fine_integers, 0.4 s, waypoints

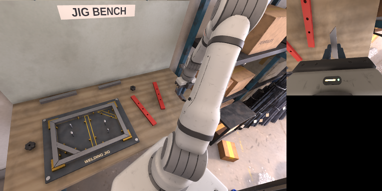R 314 -402 80, 0 -1 -100, -32 -95 1, 20. Base. Camera 57 222 671, 46 -51 -73, -65 -76 12
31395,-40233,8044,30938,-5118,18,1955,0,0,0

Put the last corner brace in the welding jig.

34969,-31471,9173,28984,-12024,-25,0,-16,0,-1
